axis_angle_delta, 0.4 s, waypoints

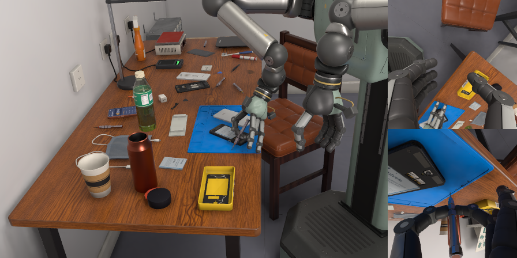R 473 -73 47, 64 9 -77, -13 99 0, 5, tips 0 -13 129, 23 81 144, 0 10 131, -23 81 144. L 472 292 216, 18 0 -98, 98 -2 18, 52, tips 0 36 145, 23 -34 146, 0 -34 146, -23 -34 146. Base. Camera 1056 971 770, -33 -80 -49, -90 42 -8

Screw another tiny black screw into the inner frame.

right position: 1.8 0.2 1.6; rotation: -0.15 0.99 -0.02 23.4; gripper: 0.0; thumb: 0.0 2.2 -1.7; index: 0.0 0.1 0.0; middle: 0.0 -3.3 -3.2; ring: 0.0 0.1 0.0
left position: 0.0 0.0 0.0; gripper: 5.2; thumb: 0.0 0.0 0.0; index: 0.0 0.0 0.0; middle: 0.0 0.0 0.0; ring: 0.0 0.0 0.0
base: 0.0 0.0 0.0
